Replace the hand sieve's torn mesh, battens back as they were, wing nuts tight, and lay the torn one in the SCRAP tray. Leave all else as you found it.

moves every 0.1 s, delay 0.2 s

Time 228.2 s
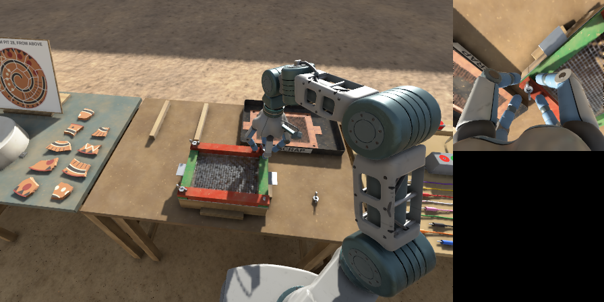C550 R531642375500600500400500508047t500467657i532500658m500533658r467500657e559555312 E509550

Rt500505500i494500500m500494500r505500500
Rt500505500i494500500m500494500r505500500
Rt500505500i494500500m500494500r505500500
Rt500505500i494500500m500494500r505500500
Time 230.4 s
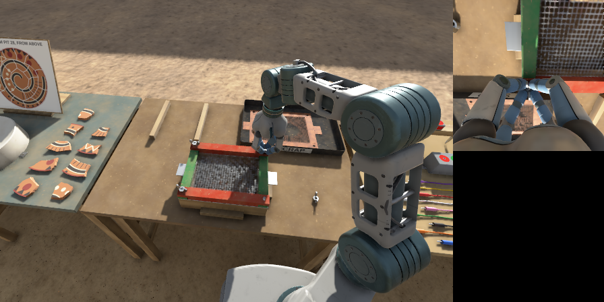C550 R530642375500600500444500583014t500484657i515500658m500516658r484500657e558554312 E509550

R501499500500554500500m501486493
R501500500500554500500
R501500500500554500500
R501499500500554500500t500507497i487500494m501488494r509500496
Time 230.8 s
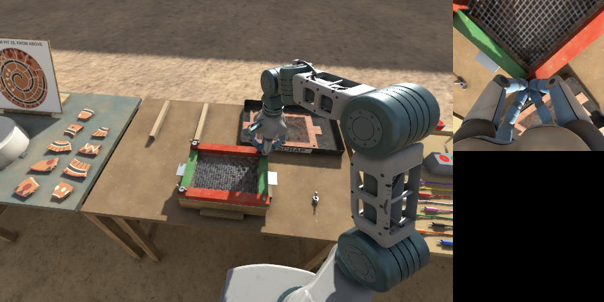C550 R531643375500600500519500598013t500484657i515500658m500516658r484500657e558554312 E509550

R500500500500554500500t500508496i486500493m501486493r510500495
R501500499500550500500m501486493
R501499499500532501500m501486493
R501499499500513500500m501486493
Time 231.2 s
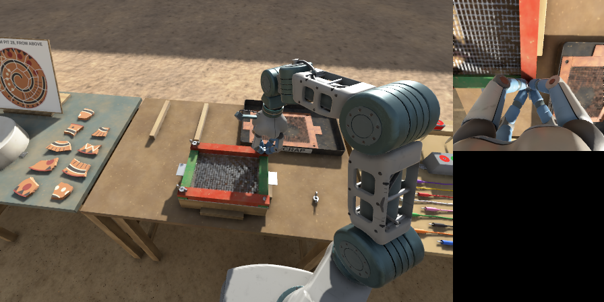C550 R531643375500600500583500556014t500484657i515500658m500516658r484500657e558553312 E509550

Rm501486493
R500500500m502486493
Rt500506497i489500495m501490495r507500496
R500499500t500502499i496500498m500496498r502500499
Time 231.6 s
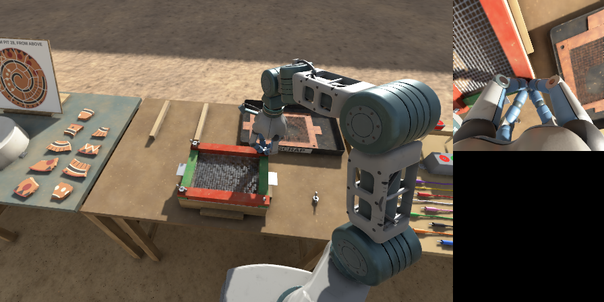C550 R531643375500600500595500531014t500483657i515500658m500516658r484500657e557553312 E509550

R500498500t500499500i501500500m500501500r499500500
Rt500497500i503500500m500503500r497500500
Rt500495500i505500500m500505500r495500500
Rt500486500i515500499m500515499r487500500
Rt500486499i512500499m500515498r489500500
Rt500490499m500511498
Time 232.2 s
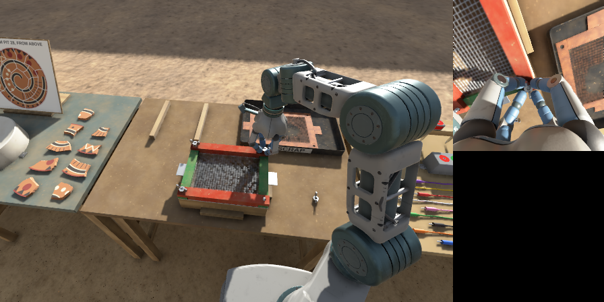C550 R531642375500600500595500531023t500479658i519500658m500520658r480500657e557553312 E509550

Rt500499500m500502500
R500498499500499500500t500503500
R504486496500494500500m500497500
R510474492500487500500t500502500m500498500
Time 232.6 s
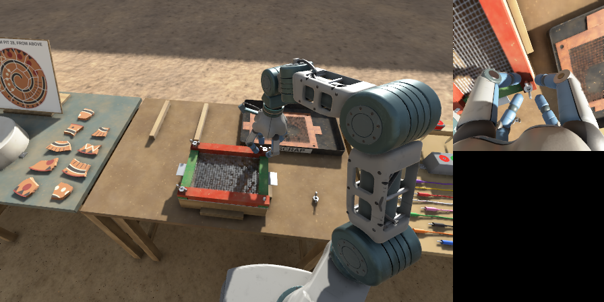C550 R531642375500600500595500530045t500468657i530500657m500532657r471500657e557553312 E509550

R519476484500476500500
R527486477500466500500
R530494474500461500500
R531498474499460500500
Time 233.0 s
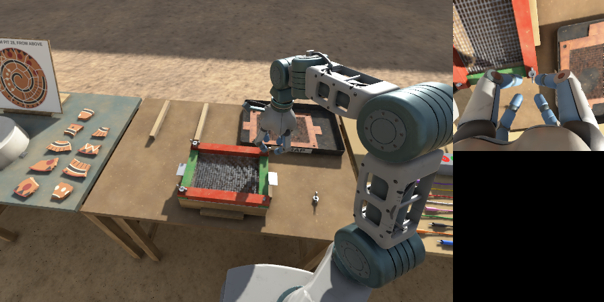C550 R536634370500600500584500554040t500471657i530500657m500530657r471500657e561550306 E509550

R530500474499460500500
R530500474499460500500
R530500474499460500500
R530500474500460499500
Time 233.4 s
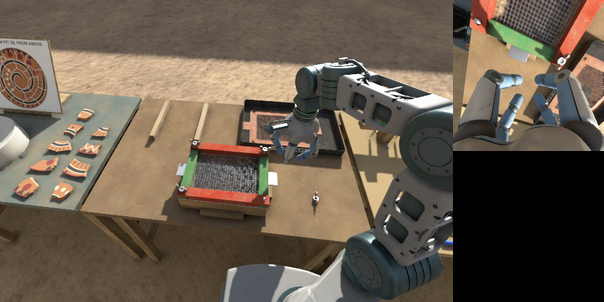C550 R549633359500600500540500592040t500471657i530500657m500530657r471500657e570547294 E509550

R530500474500460499500
R531501474499460500500
R531506475499460500500
R528515476500462500500
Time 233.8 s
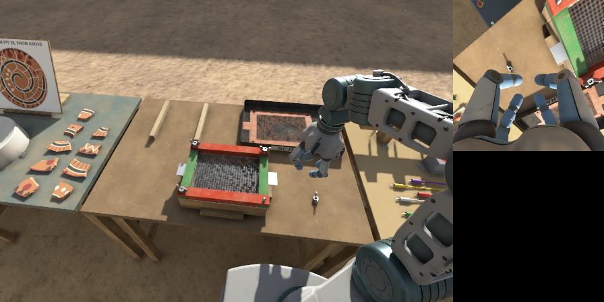C550 R564633346500600500475500597040t500471657i530500657m500530657r471500657e578545279 E509550

R519531482500473499500
R510544491500485499500
R504543497499494499500e501506517
R502532499
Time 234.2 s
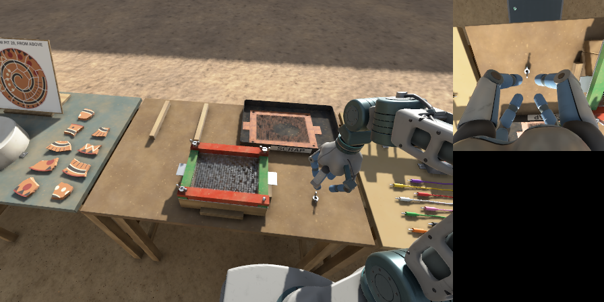C550 R572645339500600500439500579040t500471657i530500657m500530657r470500657e580545276 E509550

R501517499
R499506501
hold
hold
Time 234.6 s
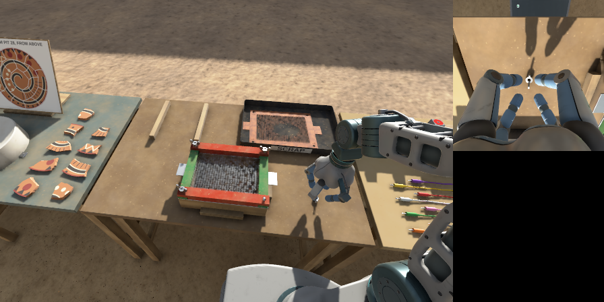C550 R573654338501600500438501578040t500471657i530500657m500530657r471500657e580547280 E509550

hold
R500511500500503501500t500504500i496500500m500496500r504500500
R500521500500505501500
R500521500500505500500t500504500i496500500m500495500
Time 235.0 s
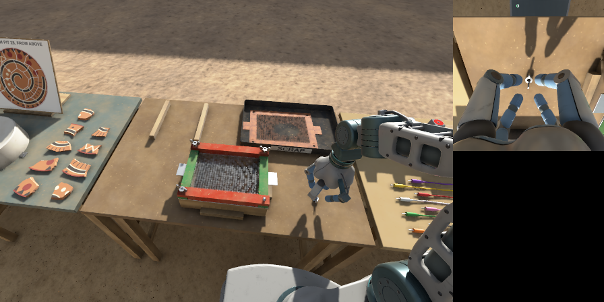C550 R573654339500600500438500578040t500471657i530500657m500530657r471500657e580547280 E509550

R499515500t500504500i496500500m500495500r504500500
R499512499t500504500i496500500m500495500r504500500
R500511500t500504500i496500500
R500507500t500501499i498500499m500498499
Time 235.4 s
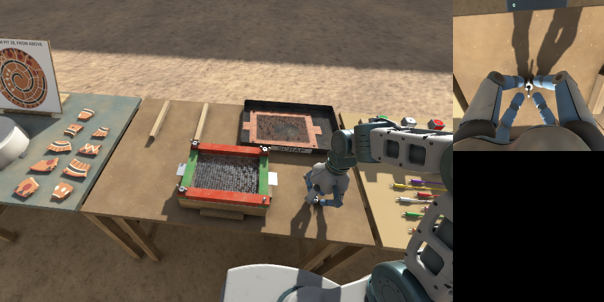C550 R573663338500600500443500582029t500476657i525500657m500524657r475500657e580549285 E509550

Rt500504498i493500497m500493497r506500497
Rt500501500i499500500m500499500r501500500
Rt500503499i495500498m500495498r505500498
Rt500505498i493500497m500493497r507500497
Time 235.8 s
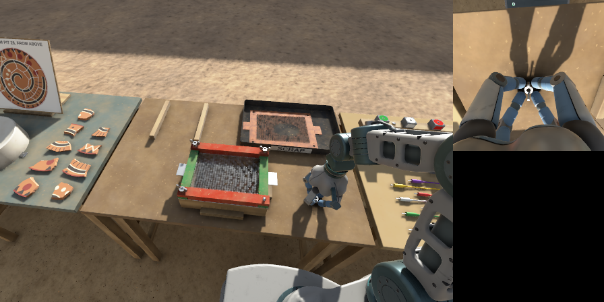C550 R573665338500600500442500582020t500480656i520500656m500519656r480500656e579549287 E509550

Rt500506498i491500496m500491496r509500496
Rt500503499i495500498m500495498r505500498
Rm500495498
Rt500503499
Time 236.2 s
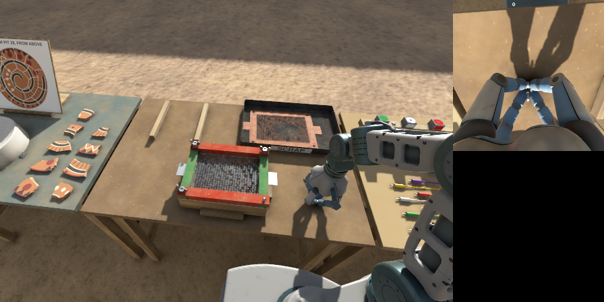C550 R573665338500600500442500582014t500483655i516500654m500516655r483500655e579550287 E509550

Rr505500498
hold
Ri496500498m500494497
Rt500504498i495500498
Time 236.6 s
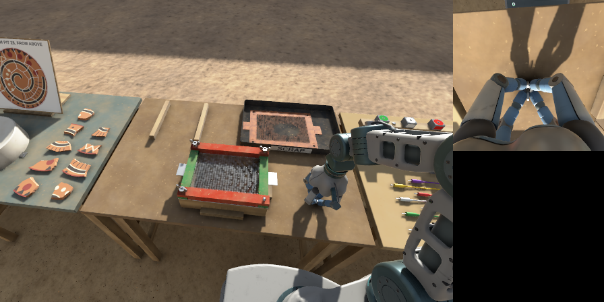C550 R573665338500600500442500582015t500483656i516500655m500516655r483500655e579550287 E509550

R500497500r506500497
R500483500
R500468500
R500458500
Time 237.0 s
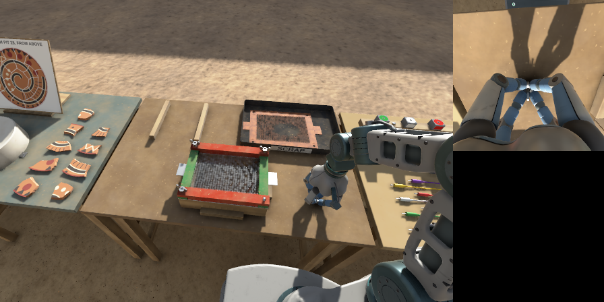C550 R573664338500600500442500582014t500483656i516500655m500516655r483500655e579549287 E509550

R500454500500500500500
R497453500
R491455499
R474465497
